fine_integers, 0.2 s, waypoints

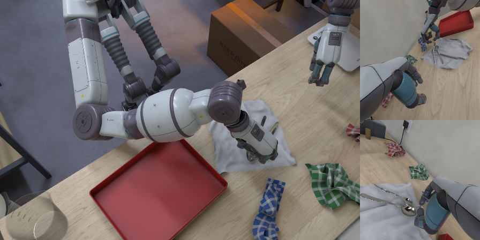R 879 -62 908, 0 1 -100, 93 37 0, 3, tips 25 40 132, 27 72 134, 9 55 83. L 790 272 967, 1 0 -100, -71 70 -1, 34, tips 21 -31 153, 29 -85 155, 6 -85 155. Base. Camera 1067 -472 1790, -41 29 -87, 58 81 0
87881,-6250,90792,-17599,-25991,-76,314,2467,3981,13180,2735,7199,13426,859,5472,8287,79040,27224,96666,-12113,28863,-22,3388,2127,-3068,15311,2944,-8485,15490,582,-8507,15478,0,0,0

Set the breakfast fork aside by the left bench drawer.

87737,-6013,91435,-17596,-25985,-68,163,2466,4040,13191,2729,7046,13429,861,5471,8299,79032,27225,96670,-12113,28863,-26,3369,2143,-3060,15309,2942,-8491,15488,585,-8514,15475,10,-2,0
